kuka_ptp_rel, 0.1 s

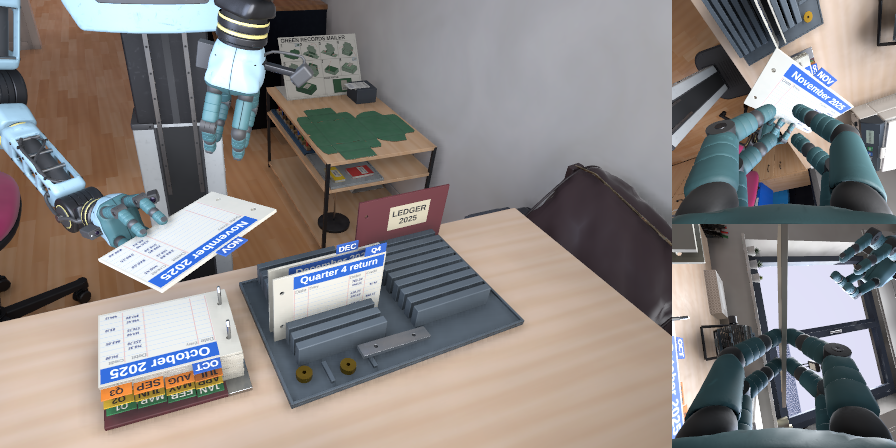R joints 0 21 -41 81 13 38 5, 480 -24 981, 75 60 28, -19 -21 96, 0, tips 18 -7 130, 19 7 131, -19 7 131, -19 -8 130. L joints 114 31 -117 90 -61 69 33, 503 96 1132, -3 -18 -98, 96 -28 3, 16, tips 19 16 131, 19 -16 131, -19 -16 131, -19 16 131. Torso joints 832. Base. Camera 1111 73 1438, -77 23 -59, 25 97 6

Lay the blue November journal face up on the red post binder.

R: PTP_REL {A1 -2.13, A2 -4.78, A3 3.92, A4 -2.54, A5 0.34, A6 0.93, A7 -6.37}
R: GRIP(0.3)
R: SET_ring({ring_x 0.0, ring_y -0.6, ring_z 1.2})
L: PTP_REL {A1 -4.61, A2 -7.20, A3 -2.12, A4 -6.78, A5 -1.55, A6 -0.69, A7 6.00}
L: GRIP(16.3)
